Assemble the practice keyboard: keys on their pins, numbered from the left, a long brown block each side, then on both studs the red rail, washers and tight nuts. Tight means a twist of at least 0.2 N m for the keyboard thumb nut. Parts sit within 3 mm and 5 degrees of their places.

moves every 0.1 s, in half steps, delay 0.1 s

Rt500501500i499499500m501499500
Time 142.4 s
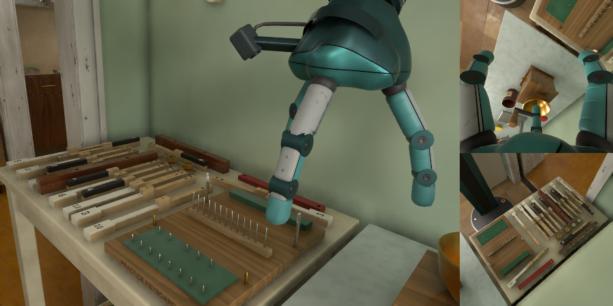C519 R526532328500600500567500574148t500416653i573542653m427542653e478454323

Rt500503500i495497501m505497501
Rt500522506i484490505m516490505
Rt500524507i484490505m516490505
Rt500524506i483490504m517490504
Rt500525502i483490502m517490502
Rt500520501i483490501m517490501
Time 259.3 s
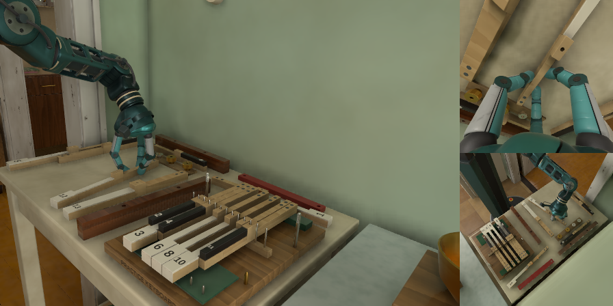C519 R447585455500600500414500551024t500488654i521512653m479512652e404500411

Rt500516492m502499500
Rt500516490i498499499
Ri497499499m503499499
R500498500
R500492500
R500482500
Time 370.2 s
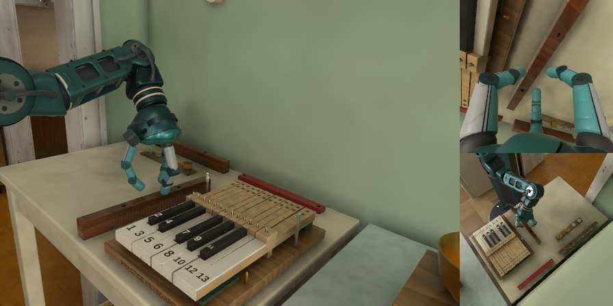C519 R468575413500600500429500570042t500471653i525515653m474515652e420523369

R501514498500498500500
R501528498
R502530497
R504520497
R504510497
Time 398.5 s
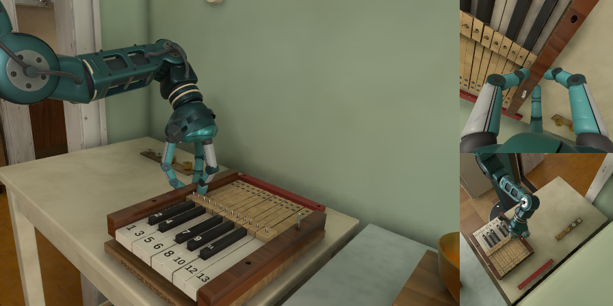C519 R487572407505600494425508566030t500475653i520511652m480511653e429516371

Rt500492499i505503500m497502500
Rt500492500i502501501m499500500
Rt500495501
Rt500499501i499499501m500500499
Rt500501500
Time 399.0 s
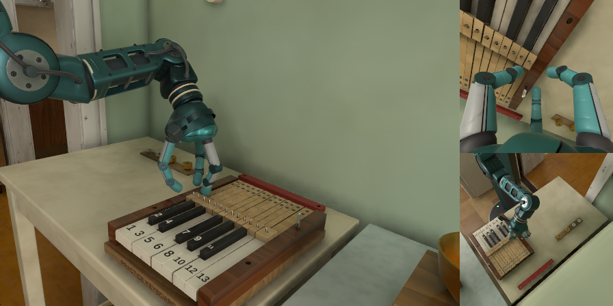C519 R487571407505600494425508566043t500466653i525514652m476514653e429516371

hold
hold
R500474500500502500500i505503500m495503500
R503450502497508501500
R516450509496532503500
R529464518498558503500
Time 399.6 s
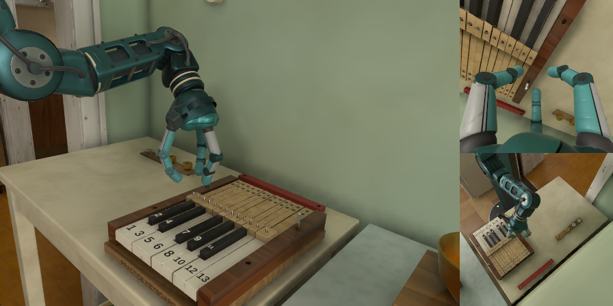C519 R488564408504600492433508574049t500467653i528516653m472516652e432512375

R541476525503572499500
R549484527507578495500
R546488523514580492500
R539492517519580490500
R530496512522578489500
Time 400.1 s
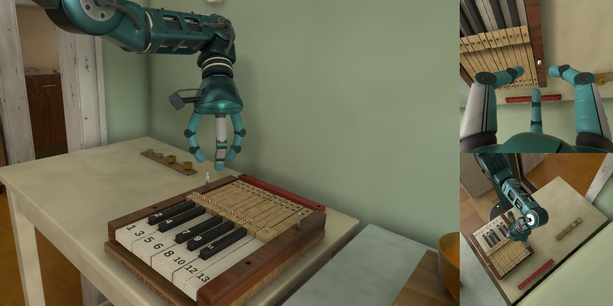C519 R499560414504600498492502600050t500467653i529517653m471516652e448493386

R526494510522580489500
R525494509521582491500
R520494509519582495500
R517492507515580497500
R515490506514580499500
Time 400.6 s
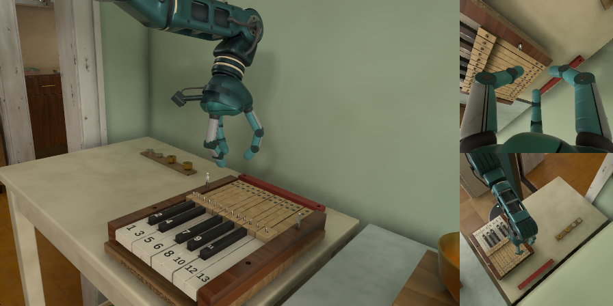C519 R506558418517598509568482571050t500467653i529517653m471516652e459480384

R513488505513582501500
R512486502511584504500
R514484503510584506500
R514486503510582508500
R513486505507582508500
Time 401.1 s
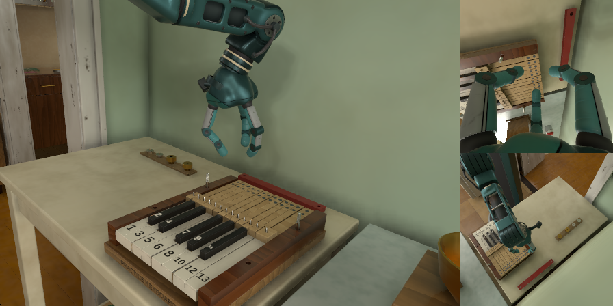C519 R510554419519598505598481500050t500467653i529517653m471516652e463480380

R515484506507582508500
R517482507506582510500
R515484506503582511500
R518482508504582509500
R518484508504582509500
